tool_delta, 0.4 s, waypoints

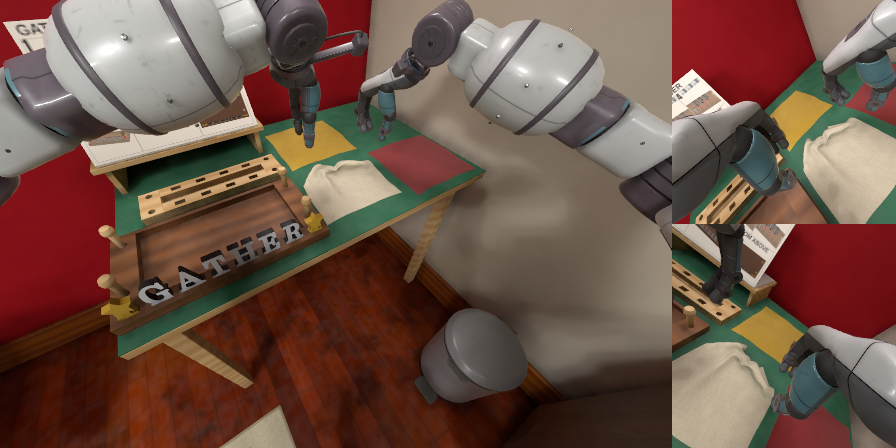R 101 317 623, -1 100 0, -61 0 79, 40, tips 21 28 153, 30 88 154, 5 89 154. L -66 270 521, 0 100 1, 22 1 -97, 40, tips 21 -27 153, 30 -88 154, 6 -88 154. Base. Camera 458, 0 75 67, 100 0 0

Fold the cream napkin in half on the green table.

R515506500500500499501t500500500i500500500m500500500 L500500500500500500499t500500500i500501500m500500500 B504495492
